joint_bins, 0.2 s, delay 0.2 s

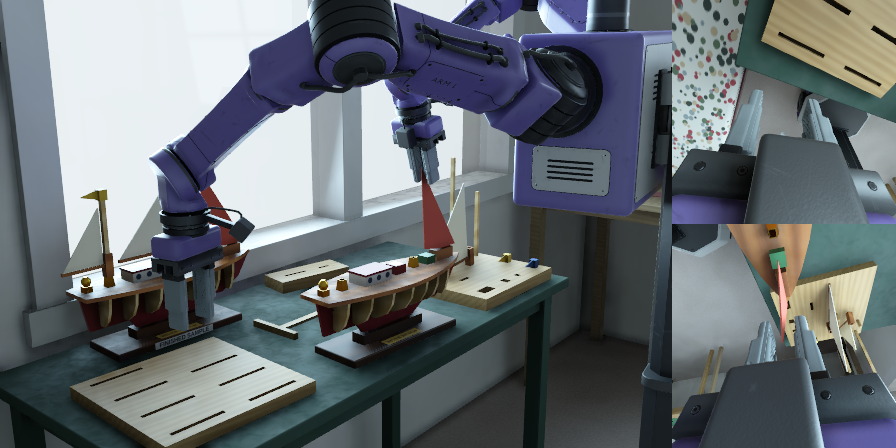R joints 133 21 45 112 -35 -86 14, 423 -142 316, -6 -28 -96, 97 -22 0, 24. L joints 136 62 13 92 -49 -67 30, 478 480 212, 0 0 -100, 4 -100 0, 45. Torso joints 832. Base. Camera -268 1235 598, 53 -81 -24, -84 -55 -2

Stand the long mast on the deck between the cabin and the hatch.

136 142 122 131 128 120 120 91 128 128 128 128 128 128 128 121 128 128 128 128
